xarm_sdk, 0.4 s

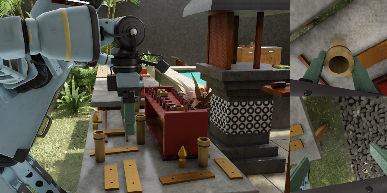R 351 -507 303, 0 0 -100, 0 -100 0, 110. L 493 660 84, 1 0 -100, 71 -70 1, 46. Base. Camera 306 -1151 506, 13 97 -22, 99 -14 -1
right.set_servo_cartesian([351.5, -506.6, 303.1, 180.0, 0.0, 0.1])
right.set_gripper_position(850)
left.set_servo_cartesian([492.8, 660.3, 83.6, 179.5, -0.4, 45.3])
left.set_gripper_position(354)
base.move(0.0, 0.0, 0.0)

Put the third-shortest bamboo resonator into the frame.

left.set_servo_cartesian([493.1, 660.6, 109.9, 179.6, -0.3, 45.4])
left.set_gripper_position(279)
base.move(-0.1, 0.3, 0.0)
